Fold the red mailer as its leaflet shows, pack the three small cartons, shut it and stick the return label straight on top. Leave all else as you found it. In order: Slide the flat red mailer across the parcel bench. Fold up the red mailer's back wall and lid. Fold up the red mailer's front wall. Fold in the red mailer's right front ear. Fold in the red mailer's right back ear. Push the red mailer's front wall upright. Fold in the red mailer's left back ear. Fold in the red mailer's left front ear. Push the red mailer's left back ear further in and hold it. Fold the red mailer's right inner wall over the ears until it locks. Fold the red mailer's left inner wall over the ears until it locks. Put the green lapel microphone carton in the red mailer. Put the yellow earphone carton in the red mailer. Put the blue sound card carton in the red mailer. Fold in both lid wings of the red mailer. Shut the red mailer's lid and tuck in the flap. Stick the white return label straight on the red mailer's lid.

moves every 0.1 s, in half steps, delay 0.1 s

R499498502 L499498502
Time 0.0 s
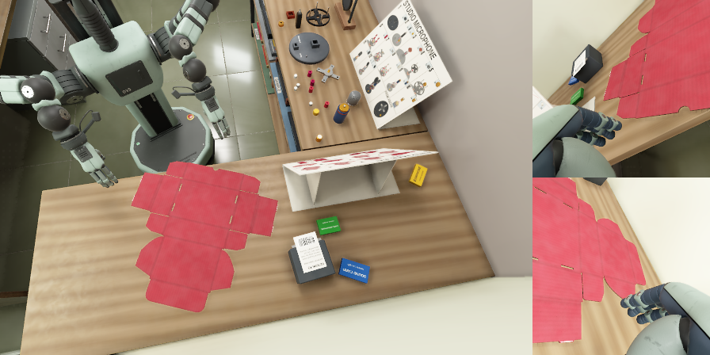C570 R382698330499600500554500416081t513490603i518589604m503590605r489590602e305650370 L464707375500600501446499584080t513510603i518411604m503411605r489410602e460649462

R499496502 L499496502
R499490502e503492499 L499492502e499492497
R499482502e501484498 L499482502e501484498
R501476503e502476497 L499474502e502476497
R499468502e502468497 L499468502e502470497
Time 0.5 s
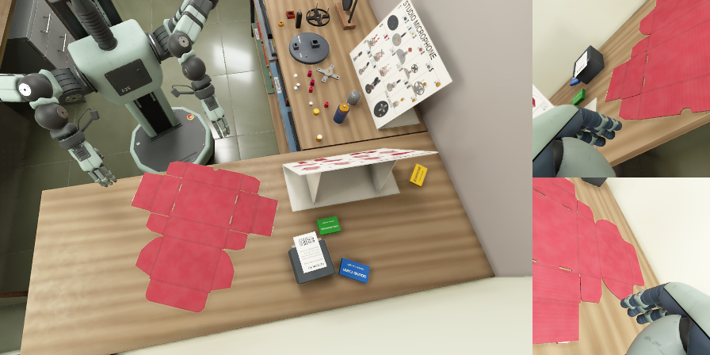C570 R382696330499600500554500416081t513490603i518589604m503590605r489590602e305649370 L464704375500600501446499584080t513510603i518411604m503411605r489410602e460647462

R499460502e501462498 L499462502e501462498
R499454502e503458499 L498454503e498458499
R499448502e503456502 L498448503e496456499
R498450503e503456502 L499450502e497458498
R499454504e503458499 L501454503e499460497
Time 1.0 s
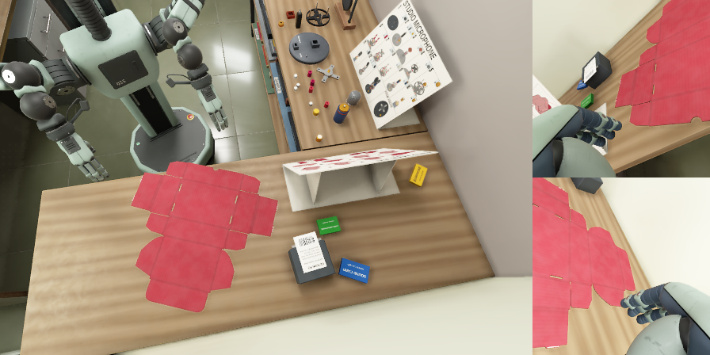C570 R382684330500600500554500416081t513490603i518589604m503590605r489590602e305638370 L464693375500600501446499584080t513510603i518411604m503411605r489410602e460637462

R501458503e504460498 L499458502e499460497
R499460502e503460499 L500460500e499460497
R499462502e501460498 L499462502e502462497
R499460502e502460497 L499458502e502460497
R499456502e502460497 L501456503e499458497
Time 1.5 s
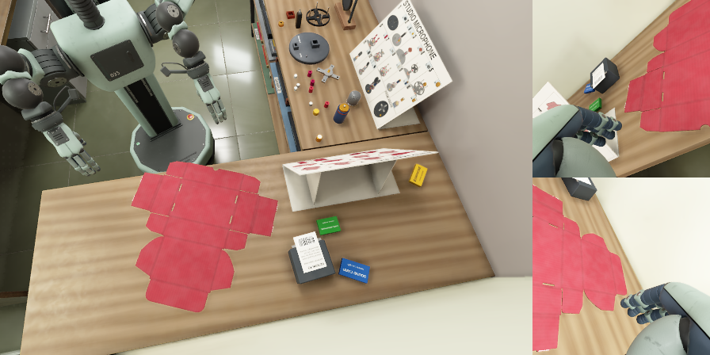C570 R382673330499600500554500416081t513490603i518589604m503590605r489590602e305627371 L464681375500600501446499584080t513510603i518411604m503411605r489410602e460625462

R499454502e503458499 L501454503e499458497
R501458503e503458499 L499458502e499460497
R501460503e503460499 L499462502e501462496
R499462502e501462498 L499462502e502462497
R498458503e501460498 L499458502e499460497
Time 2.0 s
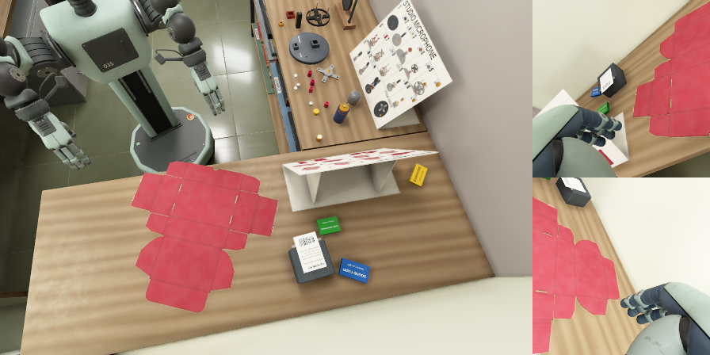C570 R382661330499600500554500416081t513490603i518589604m503590605r489590602e305615371 L465670375500600501446499584080t513510603i518411604m503411605r489410602e460614462

R498458503e501460498 L498458503e499460497
R499460502e502460497 L498458503e501460498
R499458502e504460498 L499458502e501460496
R499458502e503460499 L499460502e501460496
R501456503e503458499 L499458502e499460497
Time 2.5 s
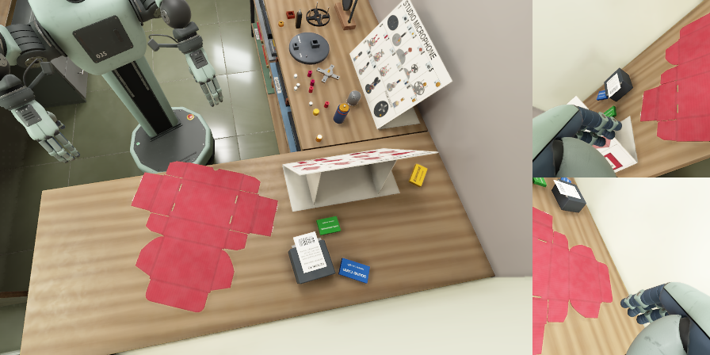C570 R382650330499600500554500416081t513490603i518589604m503590605r489590602e305604371 L464659375500600501446499584080t513510603i518411604m503411605r489410602e460603462

R501456503e503458499 L499456502e499460497
R498460503e502460497 L501458503e501460498
R498458503e501460498 L499456504e501458498
R499458502e504460498 L498458503e499460497
R499456502e503460499 L499458502e501460496
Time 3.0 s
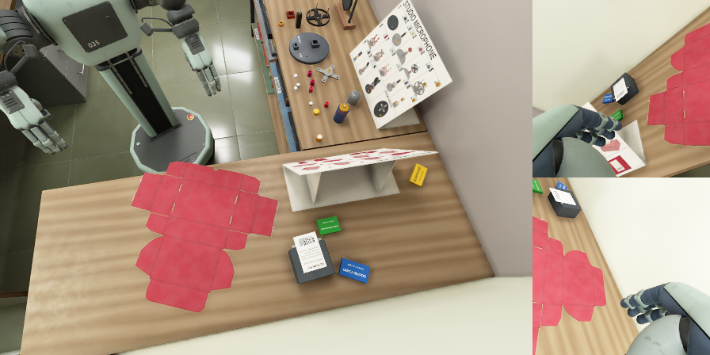C570 R382638330499600500554500416081t513490603i518589604m503590605r489590602e305593371 L464647375500600501446499584080t513510603i518411604m503411605r489410602e460591462

R499458502e503460499 L499458502e501460496
R499460502e501460498 L499458502e501460496
R499462504e502462497 L499462502e501462496
R498458503e504460498 L499458502e499460497
R499458502e503460499 L498460503e499460497
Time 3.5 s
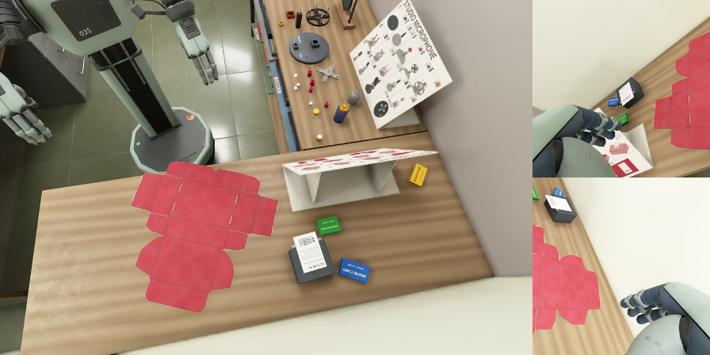C570 R382627330499600500554500416081t513490603i518589604m503590605r489590602e305582371 L464636375500600501446499584080t513510603i518411604m503411605r489410602e460580462

R499464502e502462497 L498464503e502464497
R501472503e502466494 L501472503e506466495
R499480502e502476494 L501480503e503476495
R499490502e502490497 L499490502
hold
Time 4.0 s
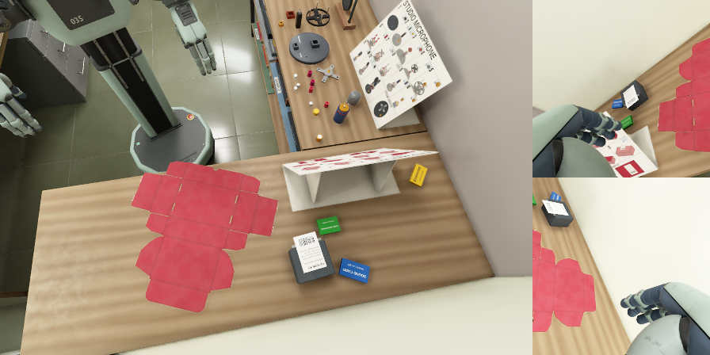C570 R382620330499600500554500416081t513490603i518589604m503590605r489590602e305572370 L465629375500600501446499584080t513510603i518411604m503411605r489410602e460571462

hold
hold
hold
B505504492
B515512478
B526520461
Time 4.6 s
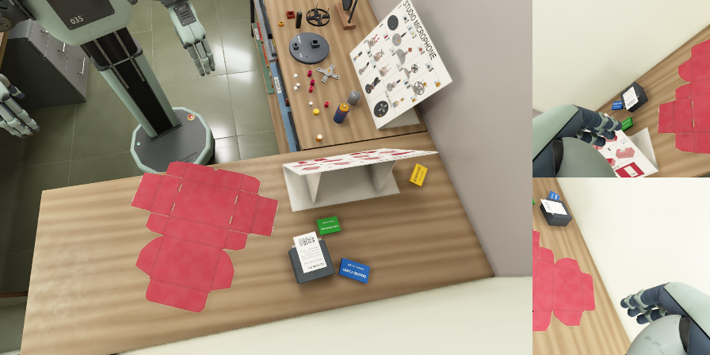C570 R381620330500600500553500415081t513490603i518589604m503590605r489590602e305572370 L464628373500600501448500585080t513510603i518411604m503411605r489410602e461570461

B536527448
B543532438
B546534434
R499498502 B547534432
B543531436
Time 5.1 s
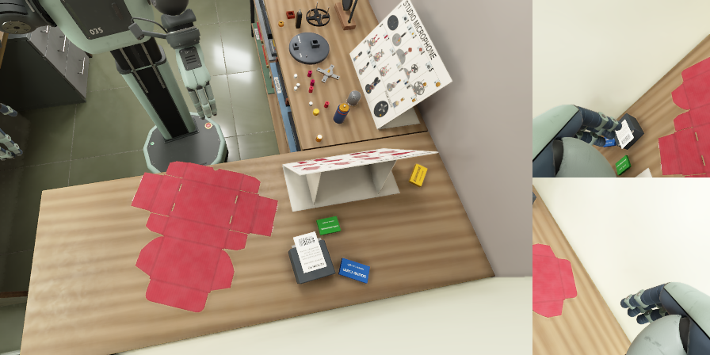C570 R378620316499600500533500406081t513490603i518589604m503590605r489590602e311572372 L469629340500600501467499594080t513510603i518411604m503411605r489410602e481571430

B537527445
B528521458
B517513474
B506505490
hold
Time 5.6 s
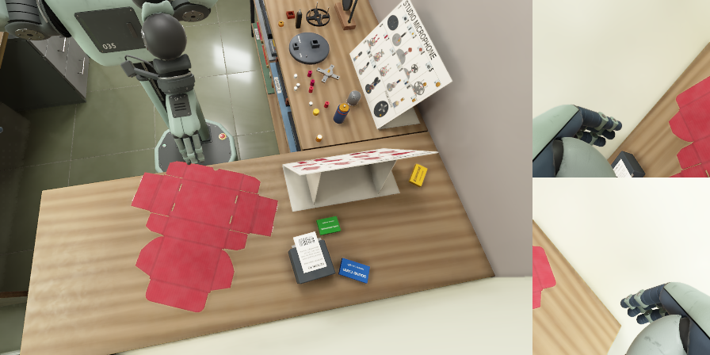C570 R372620307499600500517500402081t513490603i518589604m503590605r489590602e315572374 L465629316500600501483499599080t513510603i518411604m503411605r489410602e494570400

hold
hold
hold
hold
hold
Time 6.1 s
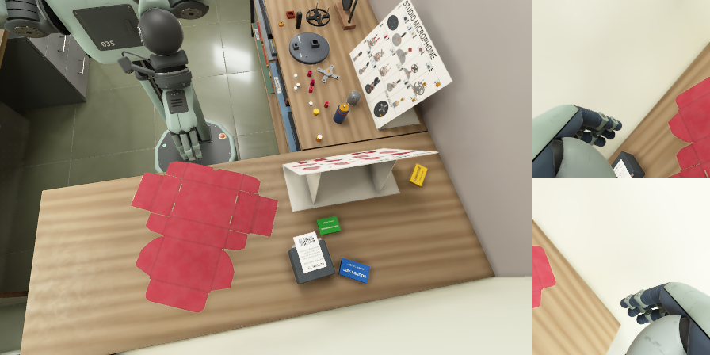C570 R371620308499600500517500402081t513490603i518589604m503590605r489590602e316572374 L464629317500600501483499598080t513510603i518411604m503411605r489410602e494570399

hold
hold
hold
E500503
E498521
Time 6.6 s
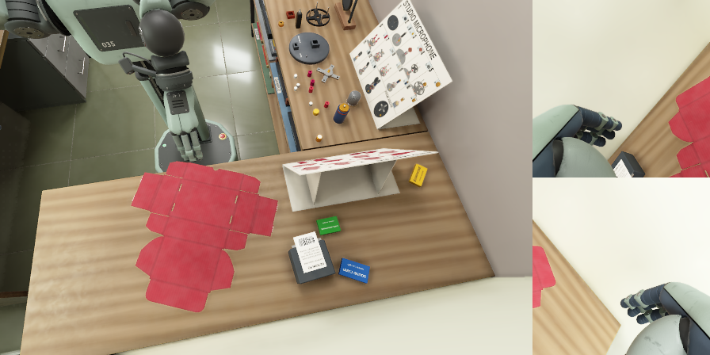C570 R371620308499600500517500402081t513490603i518589604m503590605r489590602e316572374 L465628318500600501483499599080t513510603i518411604m503411605r489410602e494570399

E495549
E493574
E493581
E494564
hold
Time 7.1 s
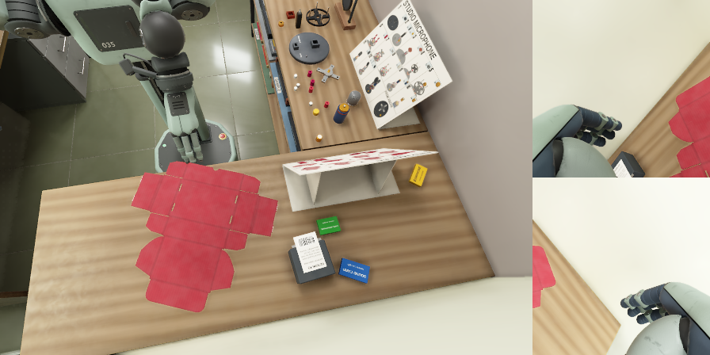C570 R372620308499600500517500402081t513490603i518589604m503590605r489590602e316572374 L465629317500600501483499599080t513510603i518411604m503411605r489410602e494570399

hold
hold
hold
hold
hold
hold
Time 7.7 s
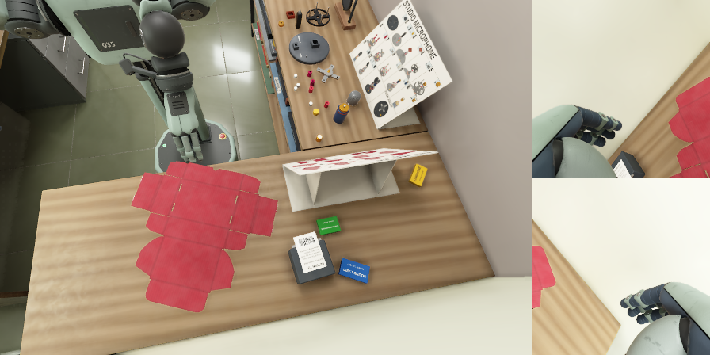C570 R371620308499600500517500402081t513490603i518589604m503590605r489590602e316572374 L465629317500600501483499599080t513510603i518411604m503411605r489410602e494570399

Rt500510501i501507497m500489501r500493501
Rt499517502i502505497m500486501r499486503
Rt499531502i502505497m499488501r497486502
Rt500531499i502505497m499486499r497486501
Rt502533494m500487498r499486500
Rt505531489m501487498r500486499
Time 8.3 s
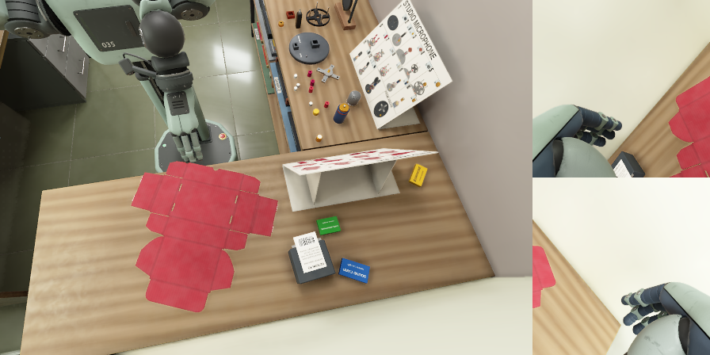C570 R371620308499600500517500402054t512517606i520592603m503574606r487575605e316572374 L465629317500600501483499599080t513510603i518411604m503411605r489410602e494570399

Rt506529485i500506497m501487497r501487498
Rt506525481m501488496r502487497
Rt505521480i500506497m500488495r502487497
Rt504517483i501505497m500489495r502488496
Rt503511489i501505497m500489494r502488495
